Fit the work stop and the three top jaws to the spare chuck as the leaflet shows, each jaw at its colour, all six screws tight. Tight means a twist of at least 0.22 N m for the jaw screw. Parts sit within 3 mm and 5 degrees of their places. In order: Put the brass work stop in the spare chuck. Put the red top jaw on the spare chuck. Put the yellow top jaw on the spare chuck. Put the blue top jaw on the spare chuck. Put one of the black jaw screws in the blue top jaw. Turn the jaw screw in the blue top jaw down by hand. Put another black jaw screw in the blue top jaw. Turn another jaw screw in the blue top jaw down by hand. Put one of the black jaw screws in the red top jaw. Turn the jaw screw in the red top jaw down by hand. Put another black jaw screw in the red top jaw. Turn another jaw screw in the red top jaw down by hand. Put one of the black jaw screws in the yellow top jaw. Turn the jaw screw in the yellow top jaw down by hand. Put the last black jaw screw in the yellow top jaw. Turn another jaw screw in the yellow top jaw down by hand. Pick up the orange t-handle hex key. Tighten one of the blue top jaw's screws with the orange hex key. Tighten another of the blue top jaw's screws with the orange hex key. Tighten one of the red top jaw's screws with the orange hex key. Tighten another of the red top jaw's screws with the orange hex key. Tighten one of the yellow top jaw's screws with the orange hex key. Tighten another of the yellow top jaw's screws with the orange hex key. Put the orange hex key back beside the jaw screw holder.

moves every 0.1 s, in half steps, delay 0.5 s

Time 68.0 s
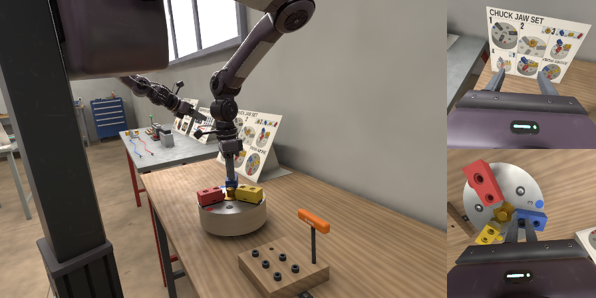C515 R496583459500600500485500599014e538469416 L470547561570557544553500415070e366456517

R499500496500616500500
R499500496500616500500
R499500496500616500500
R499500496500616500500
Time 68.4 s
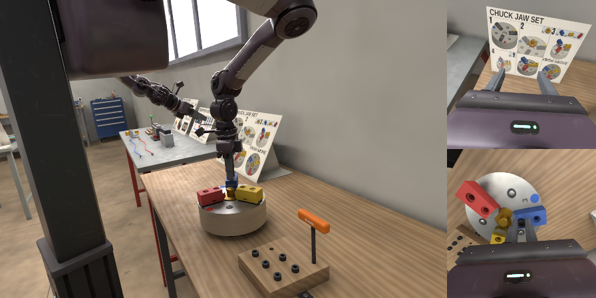C515 R496583459500600500520500598015e538473413 L470547561570557543553500415070e366456517

R499500496500616500500
R499500496500616500500
R499500496500616500500
R499500496500618500500
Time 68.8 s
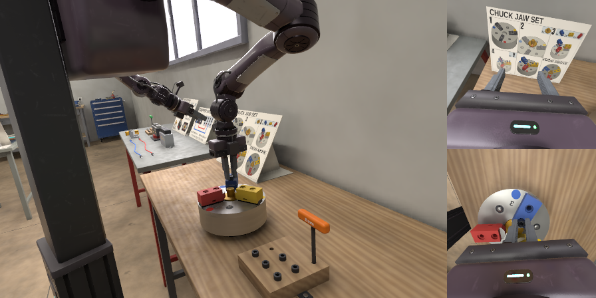C515 R497583459500600500589500546014e539481407 L470547561570557543553500415070e366456517

R500500498500618500500e495512495
R500500498500616500500e498502502
R500500498500616500500e498502502
R500500498502616500500e498500502
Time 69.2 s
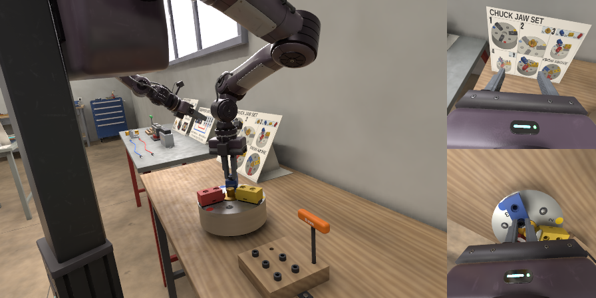C515 R496583459500600500587500450014e537489402 L470547561570557543553500415070e366456517

R500500498500616500500e498500502
R500500498500618500500e500498502
R499500496502618500500e500500502
R499500496500616500500e498502500
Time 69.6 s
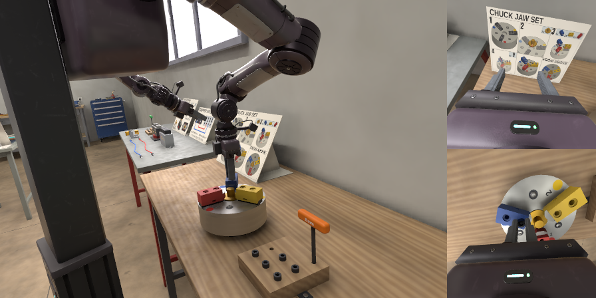C515 R496583459500600500516500401014e536493400 L470547561570557544553500415070e366456517

R499500496500616502500e498502500
R499500496500616500500e498500502
R500500498500616500500e498500502
R500500498500618502500
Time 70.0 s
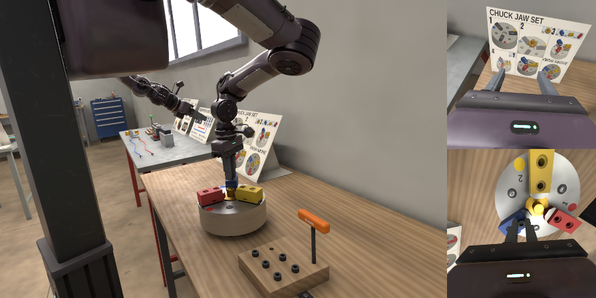C515 R496583459500600500434500425015e536493400 L470547561570557543553500415070e366456517

R500500498500618500500e490522487
R500500498500608500515
R500500498500568500507
hold
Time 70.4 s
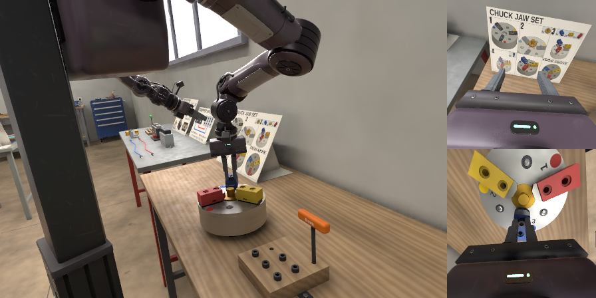C515 R497583459500600500400500503014e536493400 L470547561570557544553500415070e366456517

R500500498
R500498498502500500500
hold
hold
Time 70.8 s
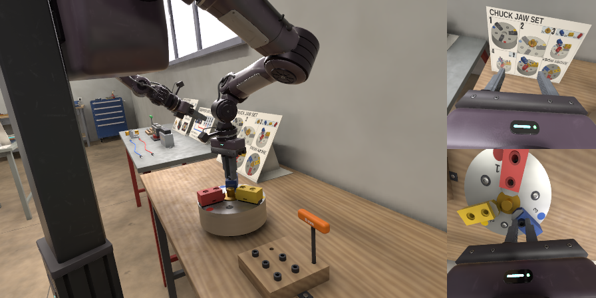C515 R497583459500600500434500575014e534497398 L470547561570557543553500415070e366456517

hold
R499500496500492500500
R499500496500452500500
R500498498500408500500
